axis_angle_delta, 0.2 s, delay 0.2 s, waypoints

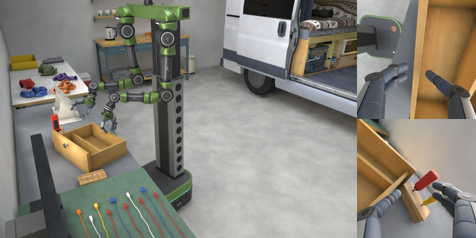R 534 -254 212, 94 12 -31, 31 -66 68, 64, tips 0 -41 145, 12 40 146, -12 40 146. L 446 15 129, -3 -5 -100, 100 3 -3, 35, tips 0 27 145, 12 -25 147, -12 -26 147. Base. Camera 1326 1597 1045, -63 -64 -43, -71 70 -1

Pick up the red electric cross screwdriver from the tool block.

right position: 3.5 -0.1 -2.7; rotation: 0.80 -0.31 -0.51 30.2; gripper: 6.4; thumb: 0.0 -0.1 0.0; index: 0.0 0.0 0.0; middle: 0.0 0.0 0.0
left position: 0.1 0.0 0.0; rotation: -0.40 0.92 -0.04 0.7; gripper: 3.5; thumb: 0.0 0.0 0.0; index: 0.0 0.0 0.0; middle: 0.0 0.0 0.0
base: 0.0 0.0 0.0
